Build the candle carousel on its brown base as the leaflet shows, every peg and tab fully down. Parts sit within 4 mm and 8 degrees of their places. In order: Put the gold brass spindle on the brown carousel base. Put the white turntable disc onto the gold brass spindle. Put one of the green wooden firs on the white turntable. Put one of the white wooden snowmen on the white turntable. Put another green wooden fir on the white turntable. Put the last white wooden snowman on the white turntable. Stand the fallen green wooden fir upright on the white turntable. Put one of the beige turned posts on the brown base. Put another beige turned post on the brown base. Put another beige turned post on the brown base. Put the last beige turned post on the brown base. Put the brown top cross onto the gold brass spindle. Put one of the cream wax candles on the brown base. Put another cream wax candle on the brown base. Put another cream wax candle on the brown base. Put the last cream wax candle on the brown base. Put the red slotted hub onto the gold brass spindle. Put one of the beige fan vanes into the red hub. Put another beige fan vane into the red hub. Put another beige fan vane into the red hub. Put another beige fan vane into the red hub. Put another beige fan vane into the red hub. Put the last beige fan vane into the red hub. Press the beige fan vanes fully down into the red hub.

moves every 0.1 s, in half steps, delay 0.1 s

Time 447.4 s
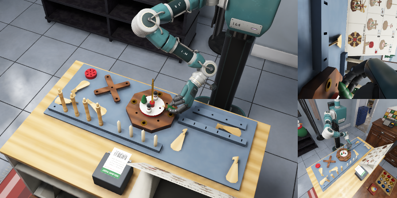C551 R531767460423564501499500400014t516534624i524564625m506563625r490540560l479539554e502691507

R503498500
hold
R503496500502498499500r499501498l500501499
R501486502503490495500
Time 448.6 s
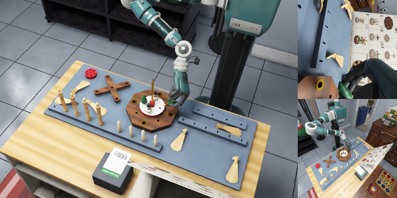C551 R530757460452584476551505414014t516534624i524564625m506563625r490543556l478542550e488682543

R497482503514458480500e500474545
R498484501515460481500e501472526
R500484500515464484500e501480513
R500484500517466485500e500494503
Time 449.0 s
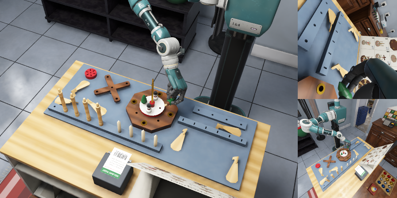C551 R530753460472592473574503433014t516534624i524564625m506563625r490543556l478542550e488677553

R500484500519464486500e499508490
R503480500522456483500
R504478499524452485500
R506476498525450486500
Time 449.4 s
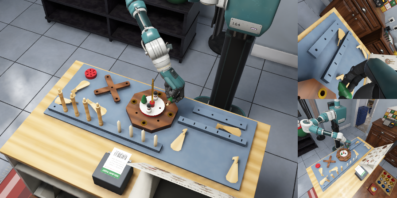C551 R530750460488597480590502456014t516534624i524564625m506563625r490543556l478542550e488677551

R503478497528452489500
R502482499529452491500
R502486499529452493500t499512496m500493498
R500488497529452496500e524490412
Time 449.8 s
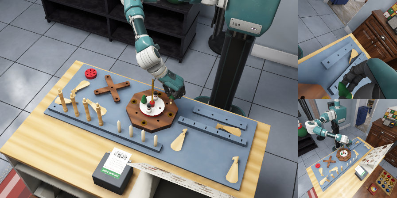C551 R530746460500600496600499490014t516534624i524564625m506563625r490543556l478542550e489677538

R499492498528452499500
R499496498530452503500
R497502500529452506500
R496506498528452508500
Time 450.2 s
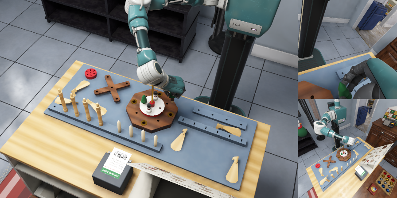C551 R529745460499599516597497526014t514534624i524563625m506563625r490543556l478542550e495676520

R494510500526452512500e546504419
R496514501526452514500e552496423
R496512501524452516500e553496430
R496514501523452517500
